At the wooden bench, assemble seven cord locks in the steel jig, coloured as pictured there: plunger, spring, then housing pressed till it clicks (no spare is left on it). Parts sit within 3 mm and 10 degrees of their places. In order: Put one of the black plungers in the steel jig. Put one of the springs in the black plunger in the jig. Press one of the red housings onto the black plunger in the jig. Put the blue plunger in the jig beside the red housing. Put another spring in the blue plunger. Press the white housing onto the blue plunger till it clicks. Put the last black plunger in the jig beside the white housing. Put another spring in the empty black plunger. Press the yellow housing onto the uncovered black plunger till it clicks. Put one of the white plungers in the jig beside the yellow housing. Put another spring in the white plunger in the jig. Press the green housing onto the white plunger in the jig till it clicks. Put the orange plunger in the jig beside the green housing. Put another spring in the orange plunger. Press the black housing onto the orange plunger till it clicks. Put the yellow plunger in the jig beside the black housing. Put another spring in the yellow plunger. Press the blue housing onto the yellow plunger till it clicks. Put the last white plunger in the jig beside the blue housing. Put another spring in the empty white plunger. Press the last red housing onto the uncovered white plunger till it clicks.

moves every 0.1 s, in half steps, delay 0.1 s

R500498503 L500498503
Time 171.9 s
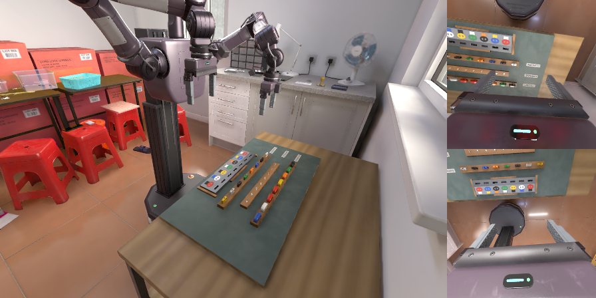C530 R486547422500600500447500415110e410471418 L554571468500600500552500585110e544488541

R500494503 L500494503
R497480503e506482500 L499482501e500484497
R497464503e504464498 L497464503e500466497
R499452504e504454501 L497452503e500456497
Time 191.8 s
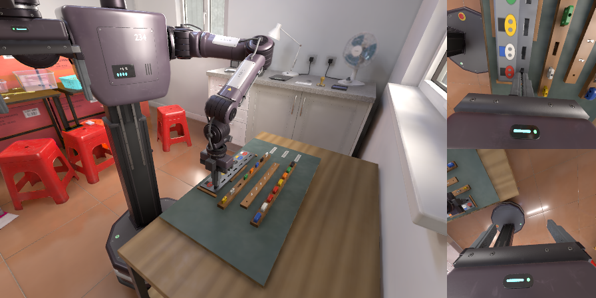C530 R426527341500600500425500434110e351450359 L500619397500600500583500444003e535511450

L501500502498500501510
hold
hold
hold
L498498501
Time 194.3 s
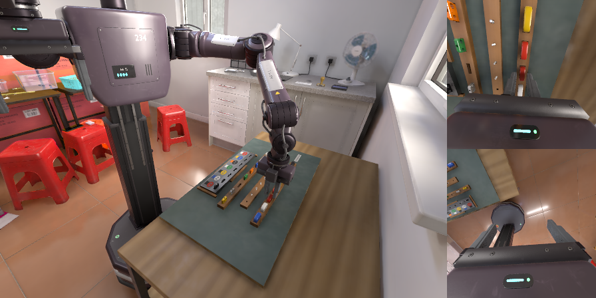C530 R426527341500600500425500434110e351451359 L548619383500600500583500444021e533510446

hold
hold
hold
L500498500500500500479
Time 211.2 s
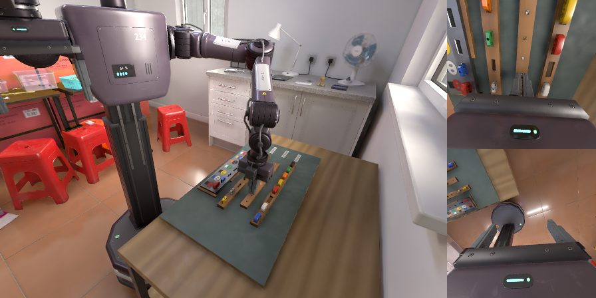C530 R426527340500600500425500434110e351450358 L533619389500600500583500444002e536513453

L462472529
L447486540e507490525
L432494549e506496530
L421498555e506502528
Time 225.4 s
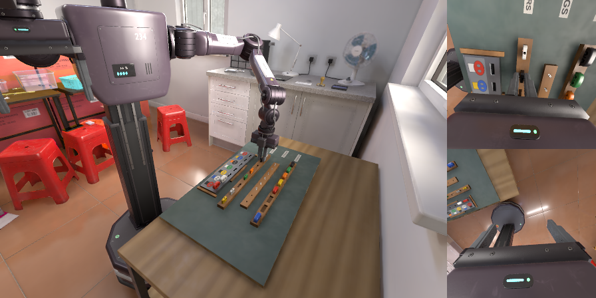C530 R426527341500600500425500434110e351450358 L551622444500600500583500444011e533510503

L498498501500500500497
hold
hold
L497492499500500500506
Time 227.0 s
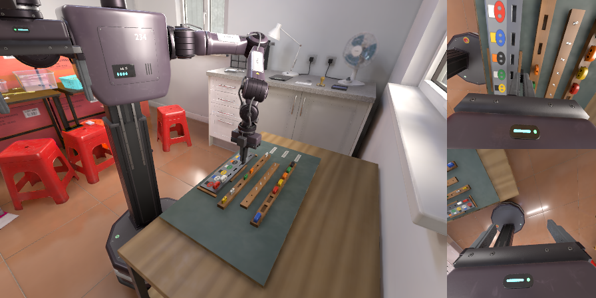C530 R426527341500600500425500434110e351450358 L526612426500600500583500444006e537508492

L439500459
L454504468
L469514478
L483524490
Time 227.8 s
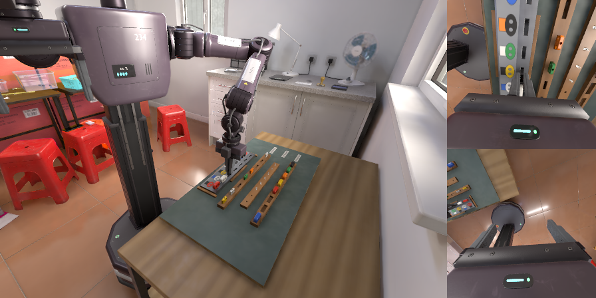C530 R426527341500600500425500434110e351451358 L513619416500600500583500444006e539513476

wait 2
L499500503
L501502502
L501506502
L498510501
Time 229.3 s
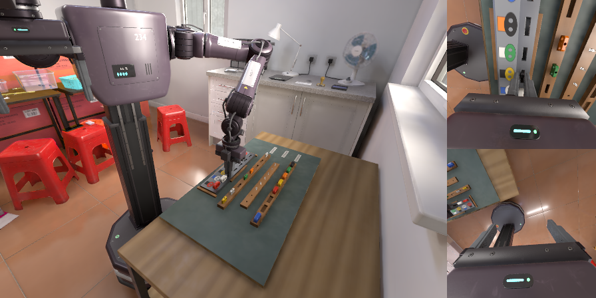C530 R426527341500600500425500434110e351451358 L512622417499600501583501444016e538514475

L502492499
L500478500
L502470499e502484504
L508472494e502482499
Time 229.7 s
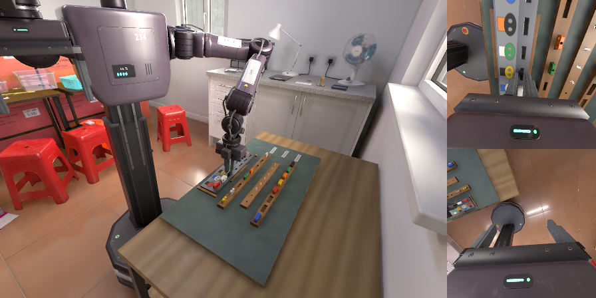C530 R426527340500600500425500434110e351451358 L513619416500600500583500444015e538513475

L523480483e501484487
L540490467e500496480
L556496454e500498470
L568500445e498500455
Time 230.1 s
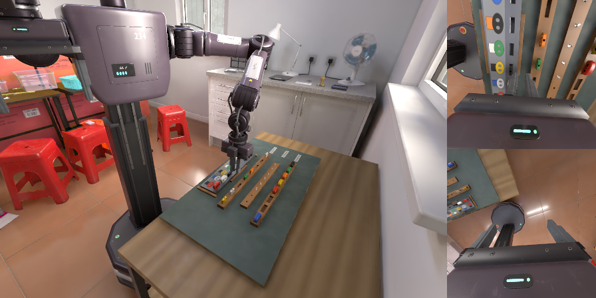C530 R426527341500600500425500434110e351450358 L520615411500600500583500444015e539511474

L571498443e497498453
L563498449
L547504462
L529518477
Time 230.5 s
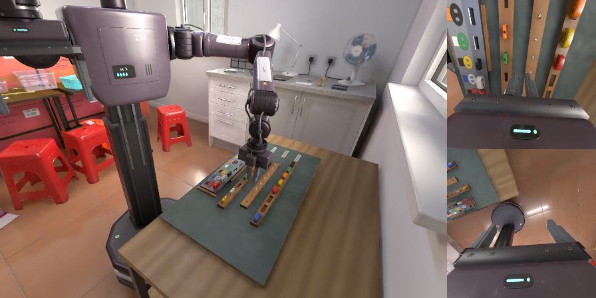C530 R426527340500600500425500434110e351451359 L535615399500600500583501444015e538510465

L517528488
L506532498
L500524500
L498512501
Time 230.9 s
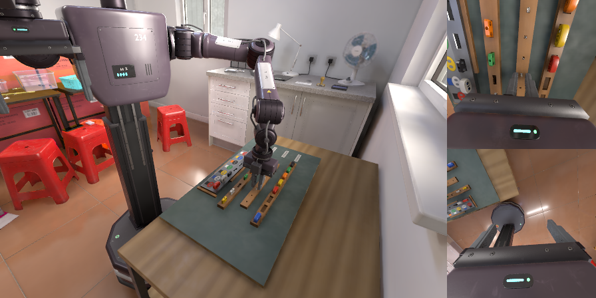C530 R426527341500600500425500434110e351451359 L538622396499600500583501444015e537513460

hold
hold
L499498503
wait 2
L499498503
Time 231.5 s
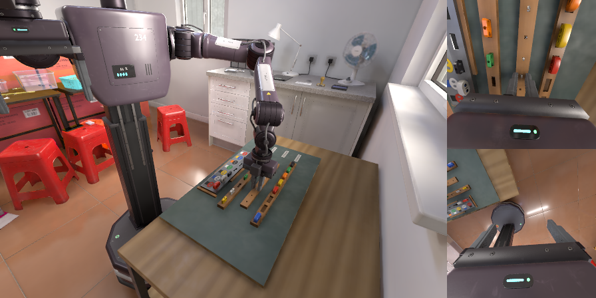C530 R426527341500600500425500434110e351451359 L538622396500600500583500444015e537514460

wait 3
L499500503500500500496
hold
hold
L498498501499500498497
hold
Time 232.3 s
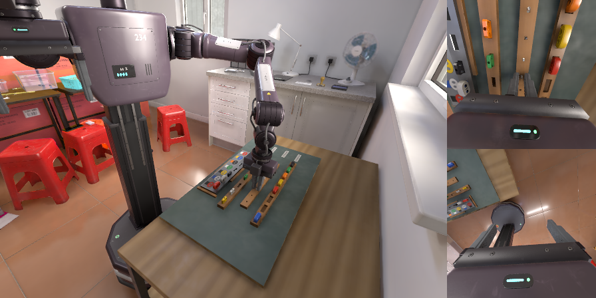C530 R426527341500600500425500434110e351451359 L538623397500600500583500444011e537514460

L498498501500500500497
hold
hold
L499492503
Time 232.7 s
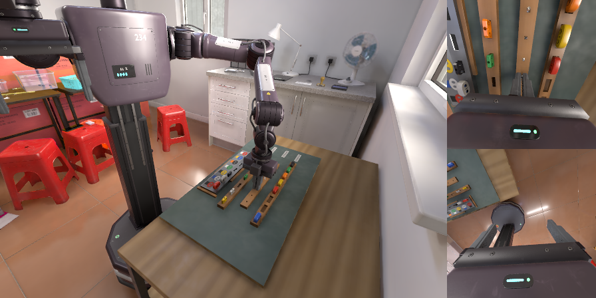C530 R426527341500600500425500434110e351451359 L538622397500600500583500444003e537514460

L499478503
L495466504500500500506
L487460510
L475464522
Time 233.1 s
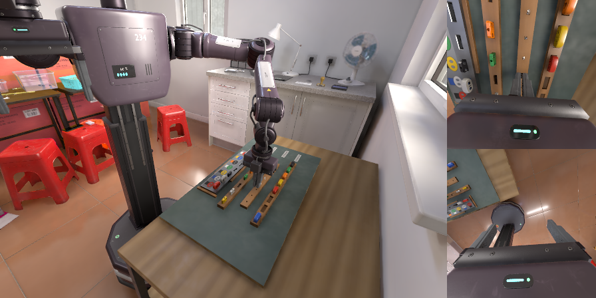C530 R426527341500600500425500434110e351451359 L538619397500600500583500444003e538512461

L460476534e504486531
L444488546e503492533
L429496559e503500542
L426500560e502504540
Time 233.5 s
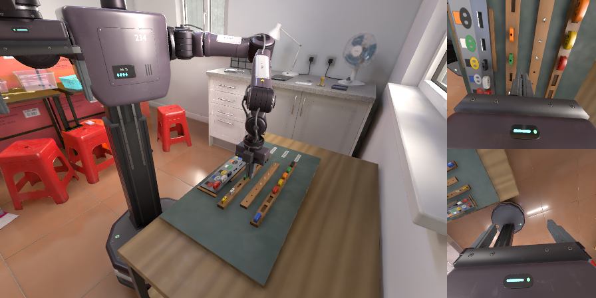C530 R426527341500600500425500434110e351451359 L529613404500600500583500444003e539509469

L434502554e502500530
L450500541
L468506527
L482510514
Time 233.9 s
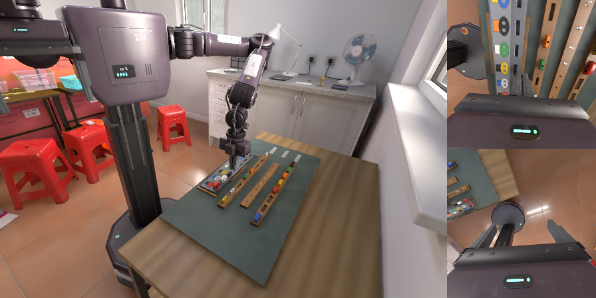C530 R426527341500600500425500434110e351451359 L515613415500600500583500444003e539510476

L492512506
L496510502
hold
hold
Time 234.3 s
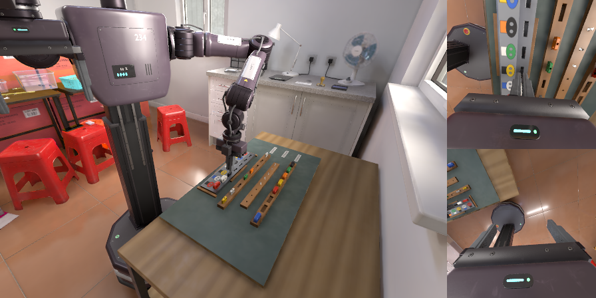C530 R426527341500600500425500434110e351451359 L513616417500600500583500444003e539511476

hold
L499500503
L499502503
L498504501
L500508500
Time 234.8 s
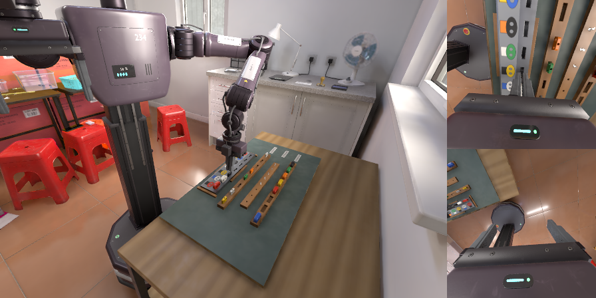C530 R426527341500600500425500434110e351451359 L513616417500600500583500444003e539511476

L498510501
L499510503
hold
hold
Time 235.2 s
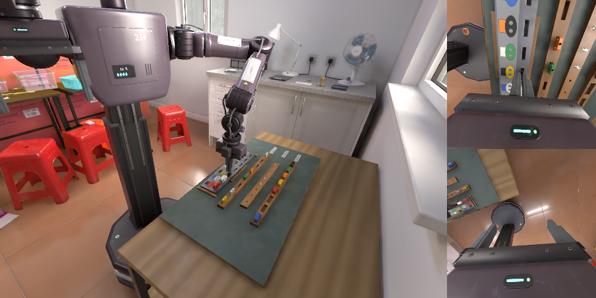C530 R426527341500600500425500434110e351451359 L513619417500600500583500444003e539512476

hold
hold
L498500501500500500510
hold
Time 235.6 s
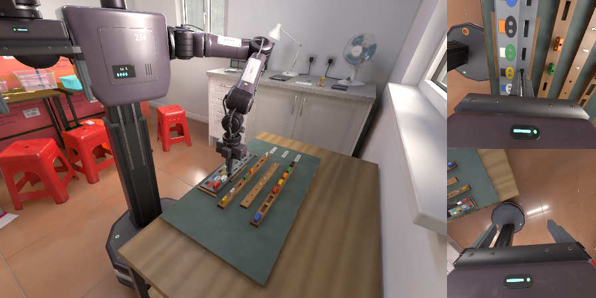C530 R426527341500600500425500434110e351451359 L513619417500600500583500444003e539512476

hold
hold
hold
hold
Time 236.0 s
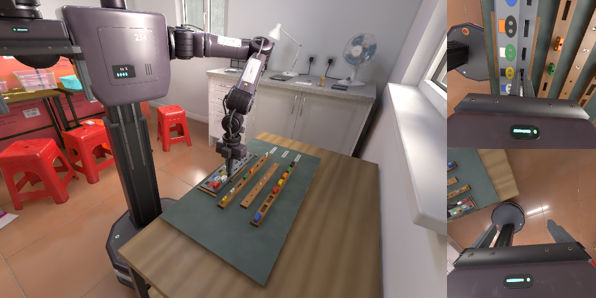C530 R426527341500600500425500434110e351451359 L513619417500600500583500444012e539512476

L498492501
L500478500
L504476498500500500508
L513486499
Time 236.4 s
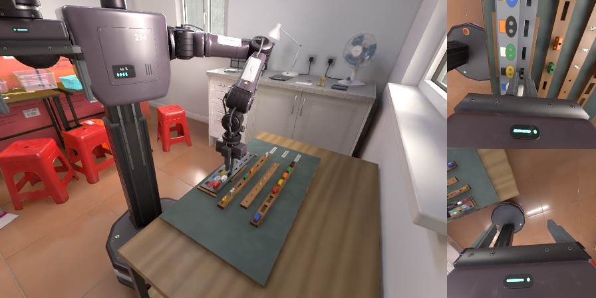C530 R426527341500600500425500434110e351451359 L513617417500600500583500444013e539512476

L526496495
L545498489
L565498485
L582498482
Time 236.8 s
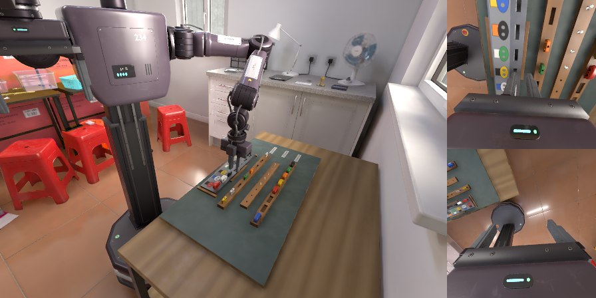C530 R426527341500600500425500434110e351451359 L519615415500600500583500444021e539511477

L590500481e501492491
L592500480e500492480
L591498479e499496477
L591498479499500498500e499498468
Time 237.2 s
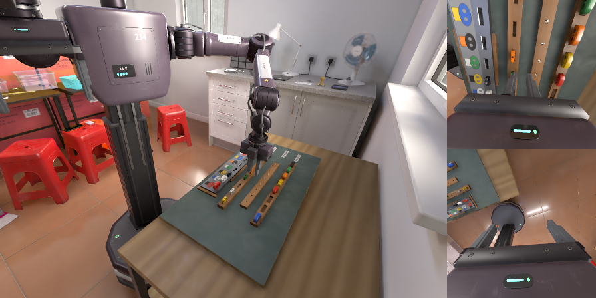C530 R426527341500600500425500434110e351450358 L539615411500600500583501444021e539509475

L585498481
L572498485
L554504490
L536514493
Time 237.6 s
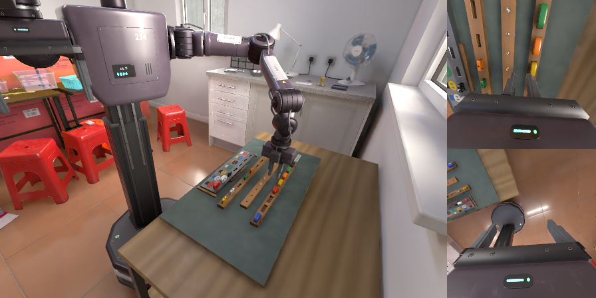C530 R426527341500600500425500434110e351450358 L557615407500600500583500444021e539509469

L518526497
L504528500
L500522500
L498510501
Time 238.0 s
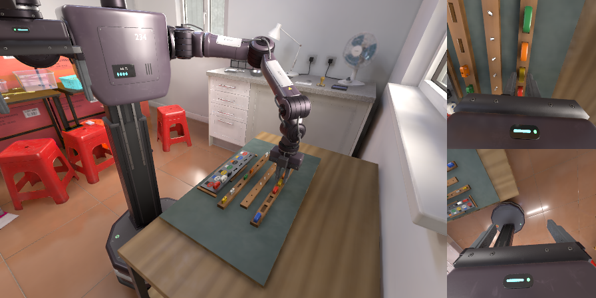C530 R426527341500600500425500434110e351451358 L563620405500600500583500444021e538512464

hold
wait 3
L498498501500500500479
hold
hold
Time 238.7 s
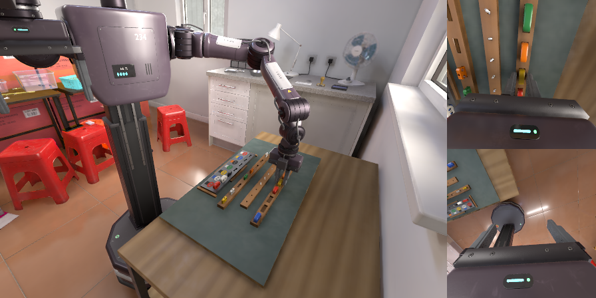C530 R426527341500600500425500434110e351451358 L563622405500600500583500444021e538513464

hold
hold
hold
hold
L498486501
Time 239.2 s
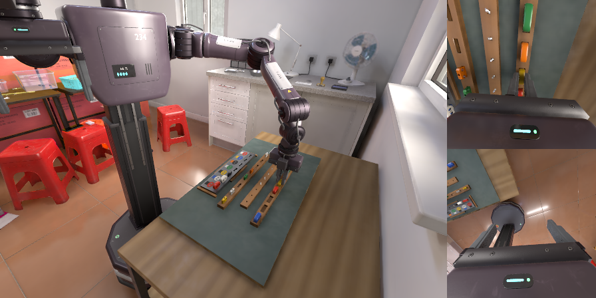C530 R426527341500600500425500434110e351451358 L563622405500600500583500444011e538513464

L496470502
L489460505
L479460507
L461470510
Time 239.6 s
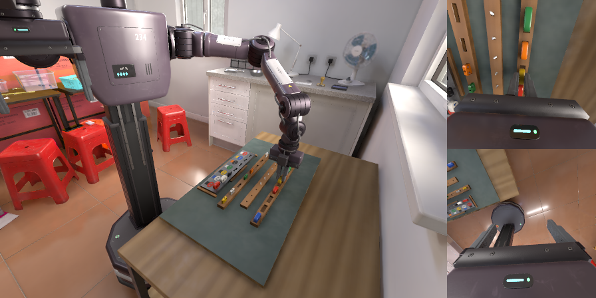C530 R426527341500600500425500434110e351450358 L562617406500600500583500444011e538511466

L442484512
L425494517e501492523
L412498523
L405498523
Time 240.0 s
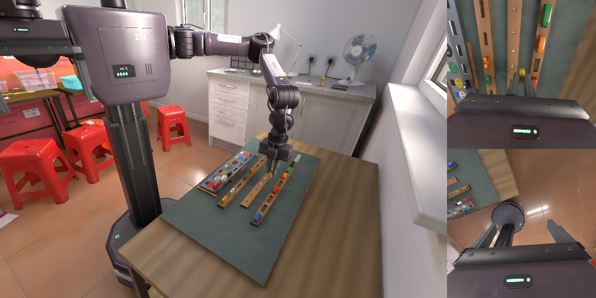C530 R426527341500600500425500434110e351451358 L550613408500600500583500444011e539508473

L403498522
L405500523
L407500522
L417498520e501500497
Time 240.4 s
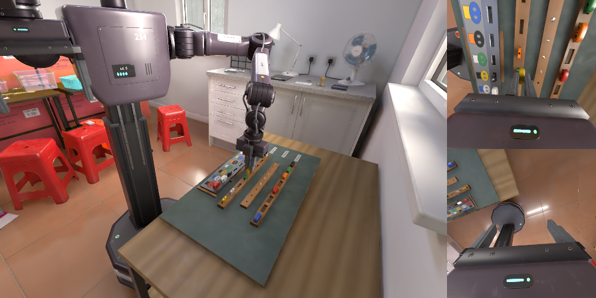C530 R426527341500600500425500434110e351450358 L530613413501600500583499444011e539509478

L431500517
L453504512
L471510508
L485508504
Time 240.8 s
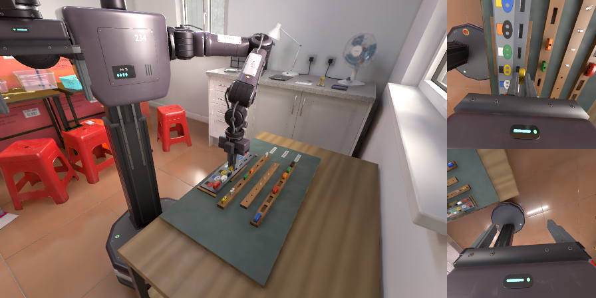C530 R426527341500600500425500434110e351451359 L515613416500600500583500444011e539510477

hold
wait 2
L501500502
L501502502
L500504500
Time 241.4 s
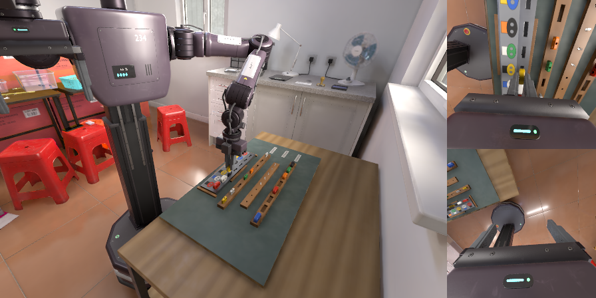C530 R426527341500600500425500434110e351451359 L513614417500600500583500444011e539510477

L498508501
L498510501
L498510501
L498510501
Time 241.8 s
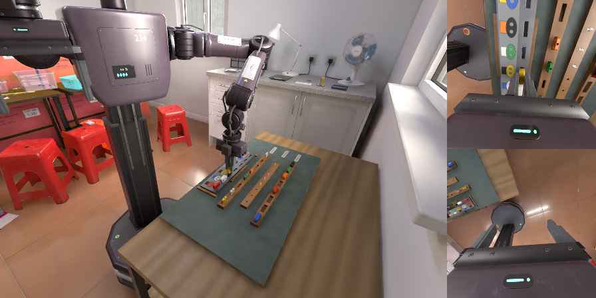C530 R426527341500600500425500434110e351451359 L513616417500600500583500444011e539511476

L499510503
L499510503
L498510501
L500510500
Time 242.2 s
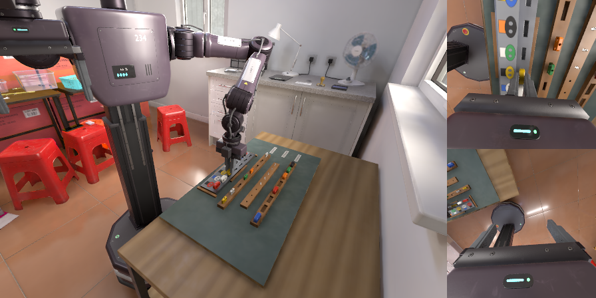C530 R426527341500600500425500434110e351451359 L513619417500600500583500444011e539512476

L500510500
L499512503
L499516503
L499520503
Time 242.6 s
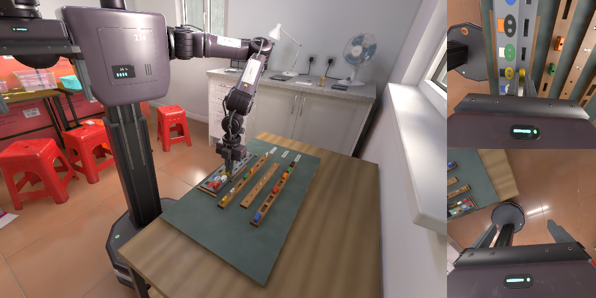C530 R425527341500600500425500434110e351451359 L513620417500600500583500444011e539513475

L499526503
L499530503
L502500499
L501500502
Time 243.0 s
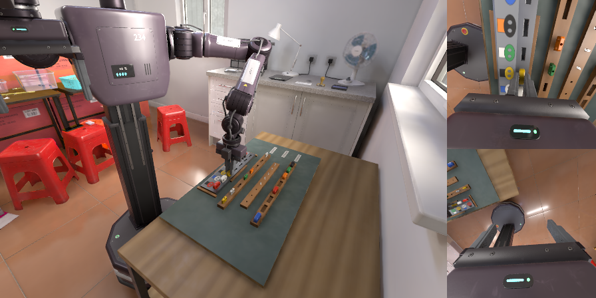C530 R425527341500600500425500434110e352451358 L513620417500600500583500444011e539513475

hold
hold
hold
hold
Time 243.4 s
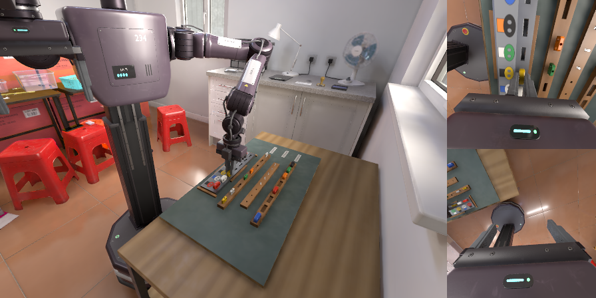C530 R426527340500600500425500434110e351451359 L513620417500600500583500444011e539513475

L499500503500500500512
hold
hold
hold
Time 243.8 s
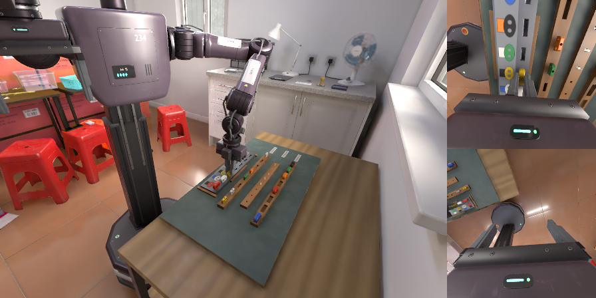C530 R426527340500600500425500434110e351451359 L513620417500600500583500444011e539513476

hold
L498500501
hold
L498490501
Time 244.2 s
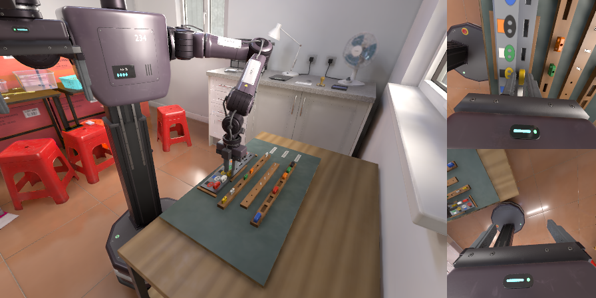C530 R426527341500600500425500434110e351451359 L513620417500600500583500444023e539513476

L498474501500500500492
L498472496
L499482487
L500492470
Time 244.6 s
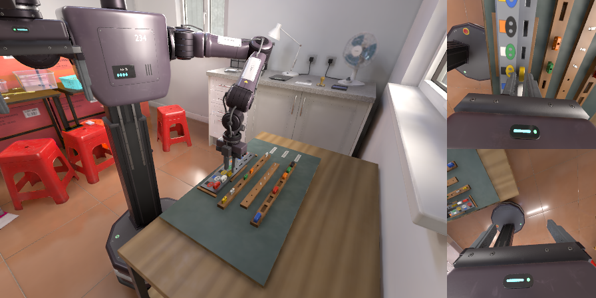C530 R426527341500600500425500434110e351451359 L513616417500600500583500444023e539512476

L502496454
L502498438
L503500425
L503500425e490502430
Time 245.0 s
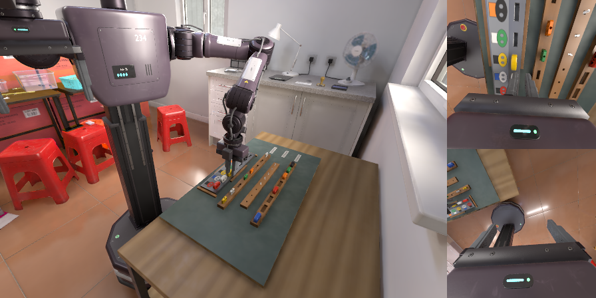C530 R426527341500600500425500434110e351451359 L514615407500600500583500444015e538512467

L502498434e488498436
L501504452
L499516472
L501524487
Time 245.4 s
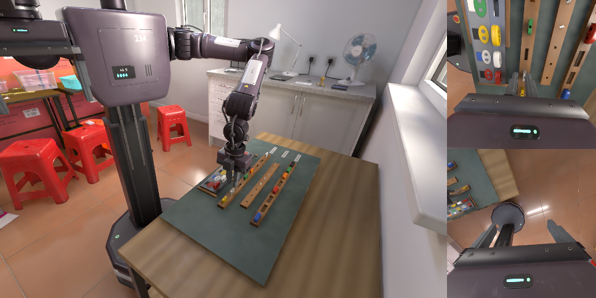C530 R426527340500600500425500434110e351451359 L515616392500600501583500444015e536513454

L501528497
L501520502
hold
hold
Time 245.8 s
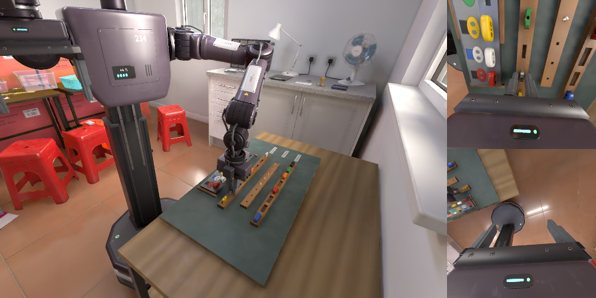C530 R426527341500600500425500434110e351451359 L515621390500600500583500444015e535516451

L499498503500500500496
hold
hold
hold
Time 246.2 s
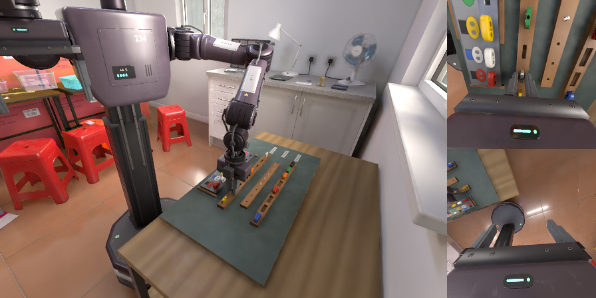C530 R426527341500600500425500434110e351451359 L515621390500600500583500444015e535516452

L498498501497500499497
hold
L499498503500500500497
hold
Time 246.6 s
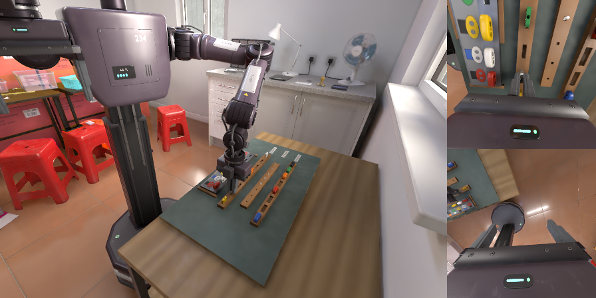C530 R426527341500600500425500434110e351451359 L515621390500600499583499444006e535516452

hold
L499490503500500500506
L499476503
L501466506
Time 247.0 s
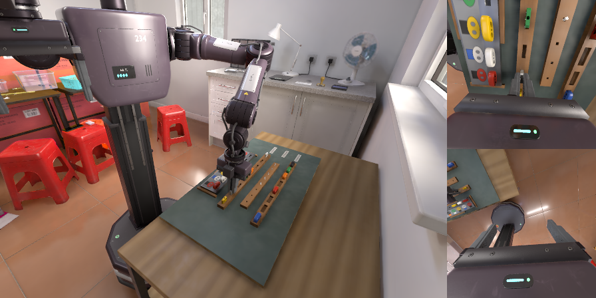C530 R426527340500600500425500434110e351451359 L515620390500600500583500444006e535515452

L500460515
L503466532
L506480550
L510492565e510488554
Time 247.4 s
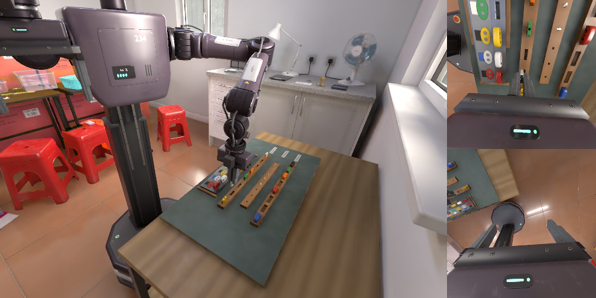C530 R426527340500600500425500434110e351451359 L515613395500600500583500444006e537512457

L512496578
R499500503 L511500587
L510500589
L508500579
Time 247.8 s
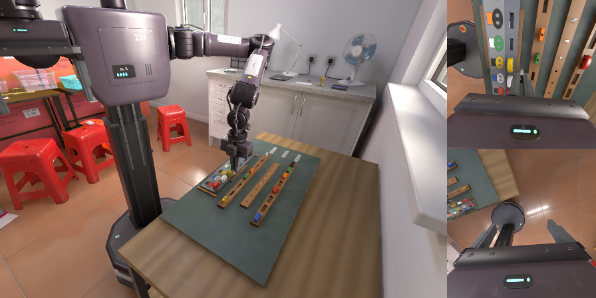C530 R426527341500600500425500434110e351451359 L518612412500600500583500444006e539510473

L509500566
L506508550
L503518532
L500526515
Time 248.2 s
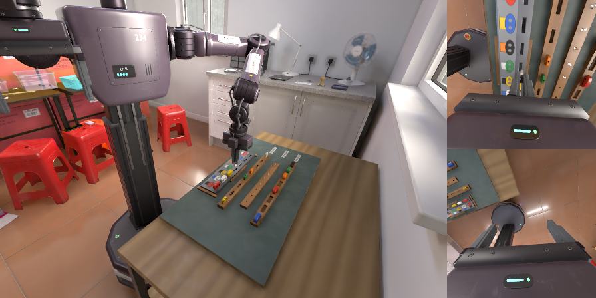C530 R426527341500600500425500434110e351451358 L520613425500600500583500444006e537510488

L500528504
L498520501
L498508501
hold
